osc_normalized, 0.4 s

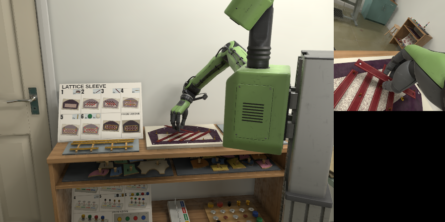R 431 -419 69, 3 12 -99, 32 94 13, 15, tips 15 31 125, 24 60 126, 6 61 126, -10 40 63. Base. Camera -23 891 548, 35 -89 -27, -93 -37 0

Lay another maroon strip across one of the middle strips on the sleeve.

[-0.019, -0.011, -0.073, -0.031, -0.003, -0.001, 1.00, 0.000, 0.000, 0.000, 0.000, 0.000, 0.000, 0.000, 0.000, 0.000, 0.000, 0.000, 0.000, 0.000, 0.000, 0.000]
